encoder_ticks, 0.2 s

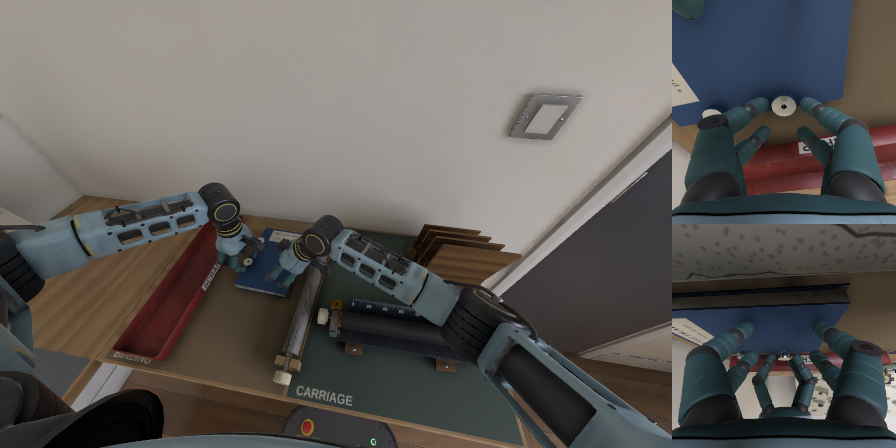R joints 52 -5 -71 71 59 -60 -109, 438 216 45, 6 59 -81, -100 10 0, 60, tips 19 -38 131, 19 38 131, -19 38 131, -19 -38 131. L joints 73 67 -90 104 75 -78 25, 452 333 39, 3 9 -100, -97 26 0, 31, tips 19 24 131, 19 -24 131, -19 -23 131, -19 23 131. Torso joints 687. Base. Camera 129 13 586, 67 11 -74, 16 -99 0
2639,1996,1238,2861,2714,1360,802,60,19,-38,131,19,38,131,-19,38,131,-19,-38,131,2876,2806,1025,3231,2896,1156,2327,31,19,24,131,19,-24,131,-19,-23,131,-19,23,131,687,0,0,2048

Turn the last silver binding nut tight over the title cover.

2630,1994,1232,2849,2708,1372,799,62,19,-36,132,19,42,133,-19,38,131,-19,-38,131,2852,2803,1054,3226,2914,1120,2726,31,19,24,131,19,-24,131,-19,-23,130,-19,23,131,686,0,0,2048
